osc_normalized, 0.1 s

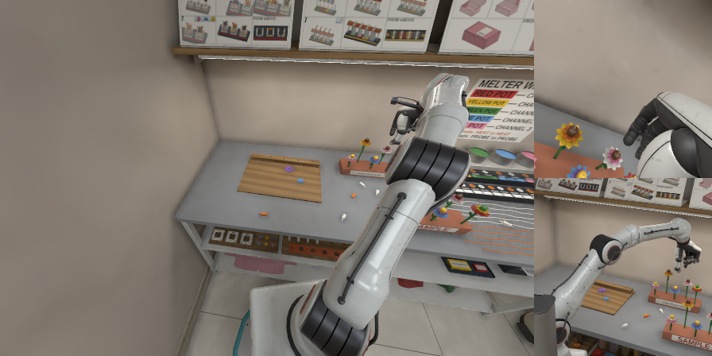R 660 -508 238, 2 0 -100, 86 -51 2, 36, tips 21 26 165, 21 106 166, 9 62 105, -14 57 94, -30 56 84. Base. Camera 22 145 689, 70 -8 -71, -12 -99 0

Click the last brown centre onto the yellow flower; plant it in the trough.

[-0.092, -0.080, 0.026, 0.003, 0.010, 0.001, 0.47, 0.000, 0.000, 0.000, 0.000, 0.000, 0.000, 0.000, 0.000, 0.000, 0.000, 0.000, 0.000, 0.000, 0.000, 0.000, 0.000, 0.000, 0.000]
